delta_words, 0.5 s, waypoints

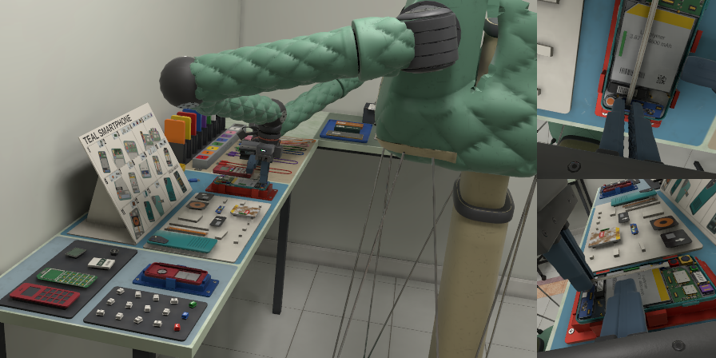R -15 659 1953, -21 34 -92, -98 1 22, 0. L 29 666 1894, -5 100 1, 22 0 97, 7. Base. Camera 723, 2 33 94, 100 -7 0

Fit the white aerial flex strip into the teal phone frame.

R up 1 near 1 tipaway 0 L right 7 down 4 away 35 tipaway 0 close 3 B500500499
